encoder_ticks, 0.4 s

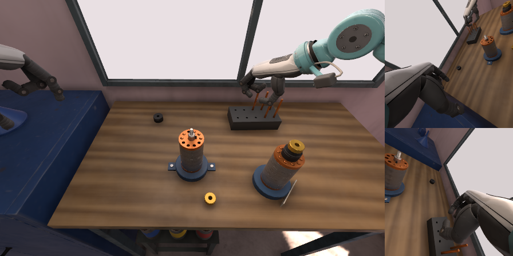R joints 121 51 -103 102 104 -47 -3, 565 -163 990, 5 7 -100, 63 77 9, 9, tips 17 30 107, 18 64 108, 7 44 74. L joints 149 81 -104 127 104 -76 19, 419 289 1078, 0 0 -100, -87 50 0, 48, tips 15 -3 124, 15 -90 125, 6 -44 74. Torso joints 213. Base. Head 1 46. Camera 189 1 1267, 69 1 -72, 2 -100 0
3423,2634,878,3207,3226,1510,2018,9,17,30,107,18,64,108,7,44,74,3748,2968,864,3493,3232,1185,2269,48,15,-3,124,15,-90,125,6,-44,74,213,0,0,2048,2059,2572

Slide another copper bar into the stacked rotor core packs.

3357,2647,905,3034,3356,1464,1747,9,17,30,107,18,64,108,7,44,74,3748,2968,864,3493,3232,1184,2269,49,15,-3,124,15,-90,125,6,-44,73,213,0,0,2048,2059,2572
